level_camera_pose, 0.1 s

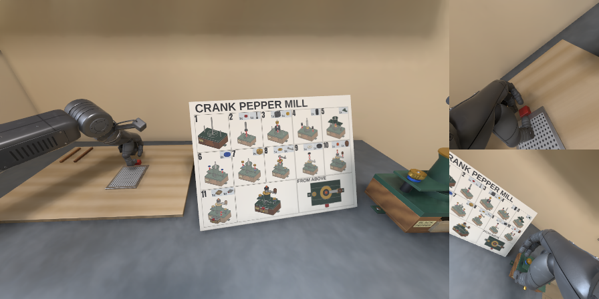R 319 64 187, 0 100 0, -1 0 100, 36, tips 15 21 124, 23 72 125, 6 72 126, -10 40 66, -21 39 60. L -305 331 471, 0 100 0, 5 0 -100, 14, tips 17 -27 106, 17 -68 107, 6 -43 74, -10 -40 67, -21 -39 60. Base. Head 0 17. Camera 366, 0 52 86, 100 0 0
R580516297500600500499500600036t500500500i500500500m500500500r500500500l500500500 L424583368500600500505500400014t500500500i500500500m500500500r500500500l500500500 B500500500 E500500

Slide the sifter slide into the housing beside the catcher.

R580516297500600500499500600035r500500499l501500500 L421586370m500500501 E500501
